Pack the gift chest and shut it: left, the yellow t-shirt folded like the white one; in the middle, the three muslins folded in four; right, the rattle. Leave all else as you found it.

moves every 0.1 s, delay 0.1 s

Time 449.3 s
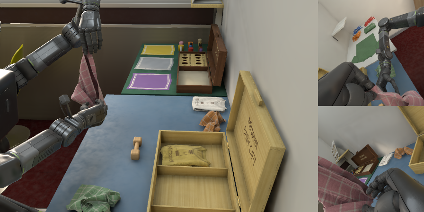C528 R430638508474512596596500526022t515528624i521565626m504566625r487566621l473568609e382631387 L428589519497600494494506600000t514455623i521449626m502454625r487453621l472451609e399594594

R500498505501496500500
R499498505
R499499504500498500500
hold
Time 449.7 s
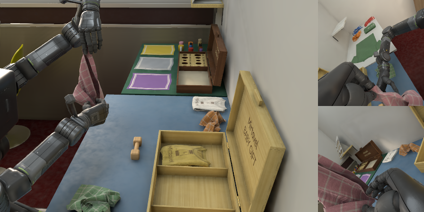C528 R430638510468512594595500532022t515528624i521565626m504566625r487566621l473568609e384646391 L428589519497600494494506600000t514455623i521449626m502454625r487453621l472451609e399593594

R499498501
hold
hold
hold
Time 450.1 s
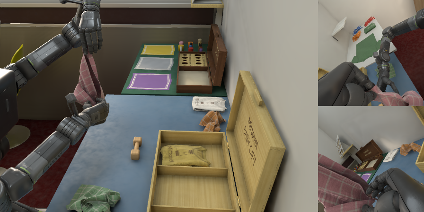C528 R430637511467512594594500533022t515528624i521565626m504566625r487566621l473568609e384646391 L428589519497600494494506600000t514455623i521449626m502454625r487453621l472451609e399593594

hold
hold
hold
hold
